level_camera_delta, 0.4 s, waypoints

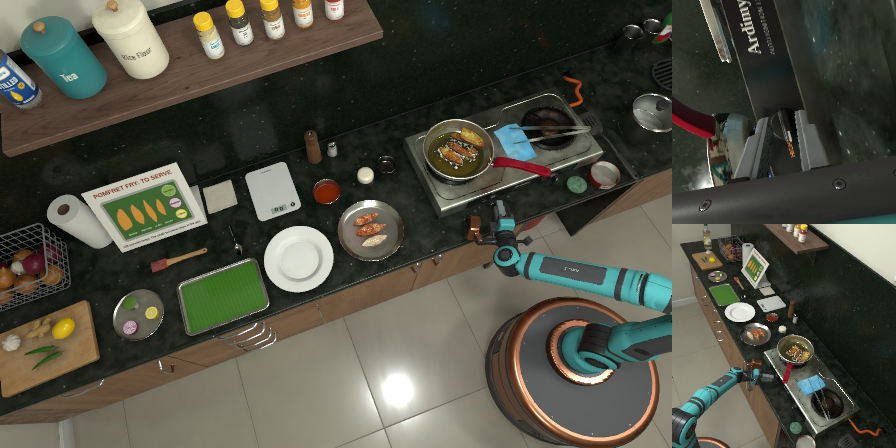R 496 1429 662, 4 22 98, 0 98 -22, 24. Base. Camera 1498, -5 92 39, 100 6 0

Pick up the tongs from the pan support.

R494434460485514558526 B500500500
